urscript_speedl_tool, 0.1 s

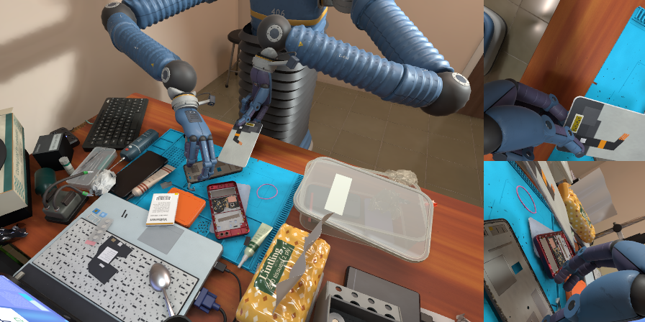R -113 492 488, -12 93 -36, 55 -24 -80, 68, tips 15 0 143, 24 83 142, 6 83 142, -9 32 71. L -1 417 589, -60 49 -63, -34 -87 -35, 0, tips 15 -41 143, 24 -56 142, 7 -55 141, -9 -36 58. Camera 521, 1 69 72, 100 -1 0

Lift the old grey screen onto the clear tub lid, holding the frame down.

speedl(in_tool([0.000, 0.000, 0.000, 0.00, 0.00, 0.00]), a=5) # right
rq_move(108) # right
set_thumb([-0.005, 0.018, 0.001]) # right
set_index([0.000, -0.021, 0.000]) # right
set_middle([0.000, -0.023, -0.005]) # right
set_ring([0.000, 0.000, 0.000]) # right
speedl(in_tool([0.179, 0.092, -0.081, -0.22, 0.60, -0.33]), a=5) # left
rq_move(255) # left
set_thumb([0.000, 0.000, 0.000]) # left
set_index([0.000, 0.000, 0.000]) # left
set_middle([0.000, 0.000, 0.000]) # left
set_ring([0.000, 0.000, 0.000]) # left
